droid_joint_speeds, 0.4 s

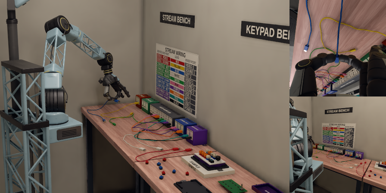R joints -63 40 -39 95 11 52 11, 664 348 112, 14 -22 -97, 97 25 8, 7, tips 0 -18 158, 30 107 171, 0 12 160, -30 104 172. Torso joints 469. Base. Camera -899 -2158 818, 57 79 -23, 81 -58 1

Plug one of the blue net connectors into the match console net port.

[0.13, 0.16, 0.07, -0.28, -0.08, 0.21, -0.18, 1.00, 0.000, 0.000, 0.000, 0.000, -0.004, 0.004, 0.000, 0.000, 0.000, 0.000, -0.013, 0.005, 0.000, 0.000, 0.000, 0.000]
